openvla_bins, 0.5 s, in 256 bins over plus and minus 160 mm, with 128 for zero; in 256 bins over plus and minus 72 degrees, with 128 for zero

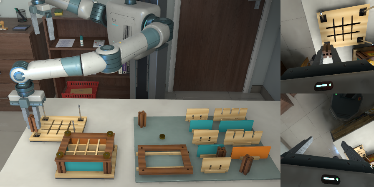R -517 -317 1438, -1 85 53, 77 34 -54, 128. L -457 138 1151, -1 85 52, 100 2 -1, 28. Base. Camera 801, 1 -85 -52

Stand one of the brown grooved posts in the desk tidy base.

128 128 128 128 128 128 255 128 142 137 127 128 128 0 128 128 128
